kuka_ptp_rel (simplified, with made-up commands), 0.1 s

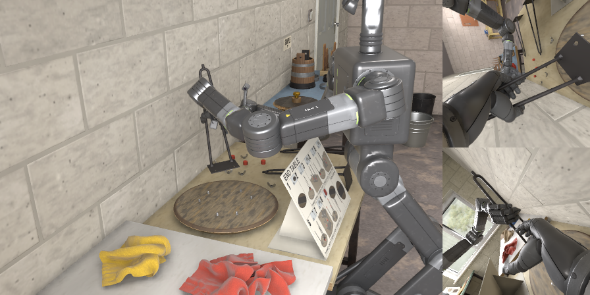R joints 8 29 9 96 117 -79 15, 393 -202 298, -35 94 1, 94 35 4, 88, tips 15 -5 124, 21 98 125, 4 98 125, -13 99 121, -28 97 106. L joints 78 13 -72 75 112 -60 -116, 501 -135 328, 45 -62 -64, 84 54 8, 21, tips 16 -25 122, 22 -64 123, 4 -58 121, -12 -65 122, -27 -64 109. Torso joints 330. Base. Camera 381 1360 818, 5 -93 -37, -100 -4 -4

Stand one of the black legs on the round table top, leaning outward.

R: GRIP(87.8)
L: PTP_REL {A1 -0.12, A2 -0.38, A3 -1.24, A4 -0.38, A5 -2.85, A6 3.34, A7 3.68}
L: GRIP(5.6)
